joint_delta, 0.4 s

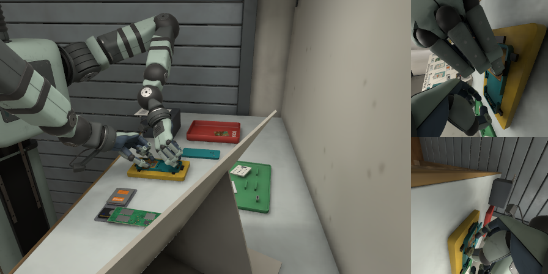R joints 116 4 46 129 -6 45 -122, 383 108 28, 74 21 -63, -27 96 1, 13, tips 12 21 105, 13 57 105, 6 37 62, -8 33 55. L joints 124 48 38 135 12 34 -116, 466 133 33, 62 18 -76, -29 96 -1, 6, tips 15 -26 90, 15 -52 92, 5 -37 63, -8 -34 55. Torso joints 671. Base. Camera 773 -390 376, -37 83 -41, 91 41 1

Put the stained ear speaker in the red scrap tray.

R498496498496506496504501t501500500i501503501m500500499r500500499 L492502498495491500489499t500500500i500500500m500499500r500500500 B500500500
